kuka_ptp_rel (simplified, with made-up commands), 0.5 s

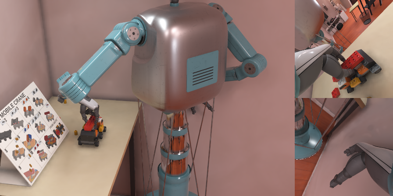R joints -50 14 -4 122 -2 -52 -10, 93 -275 -12, -28 -30 -91, 87 33 -38, 96, tips 15 -12 123, 21 106 124, 4 106 125. L joints -14 59 -9 109 -94 92 60, 195 353 97, 3 -4 -100, 72 69 0, 16, tips 18 -25 124, 17 -66 126, 7 -45 63. Torso joints 436. Base. Camera -1194 1030 982, 72 -52 -45, -59 -81 -1

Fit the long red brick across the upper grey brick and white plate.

R: PTP_REL {A1 -0.02, A2 0.02, A3 0.02, A4 -0.04, A5 0.03, A6 0.07, A7 0.00}
L: PTP_REL {A1 -1.07, A2 1.73, A3 1.91, A4 2.57, A5 1.92, A6 0.48, A7 1.77}
L: GRIP(24.9)
L: SET_thumb({thumb_x -1.0, thumb_y 9.4, thumb_z 0.3})
L: SET_index({index_x -0.2, index_y -10.8, index_z 0.4})
L: SET_middle({middle_x 0.0, middle_y 1.0, middle_z 3.3})
